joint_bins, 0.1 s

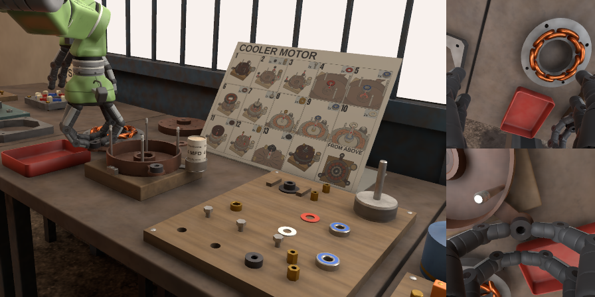R joints -49 36 21 28 31 -102 -90, 456 228 36, 1 1 -100, -98 17 -1, 19, tips 18 -17 130, 18 18 131, -18 6 129, -18 -6 129. L joints 25 5 61 37 133 130 -133, 526 406 126, 0 0 -100, 48 -88 0, 126, tips 18 74 147, 18 -74 147, -18 -74 147, -18 74 147. Torso joints 737. Base. Camera 62 -554 307, 67 68 -30, 72 -69 6

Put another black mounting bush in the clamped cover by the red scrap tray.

128 128 128 128 128 128 128 41 128 126 128 128 129 128 128 129 128 128 127 128 128 128 128 128 128 128 128 255 128 128 128 128 128 128 128 128 128 128 128 128 128 128 128 128
